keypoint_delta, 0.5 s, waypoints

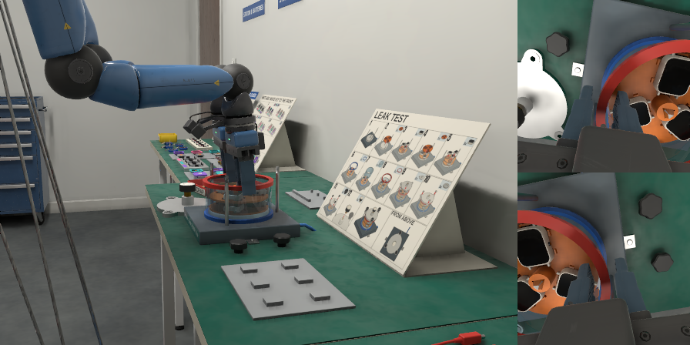R -24 234 1113, 11 99 -1, 28 -4 -96, 27. L -65 234 1256, 9 99 7, 29 4 -96, 26. Base. Camera 342, 0 18 98, 100 -1 0

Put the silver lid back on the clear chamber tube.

R501462495491501524504499477 L492449509513501468484500530 B500500500
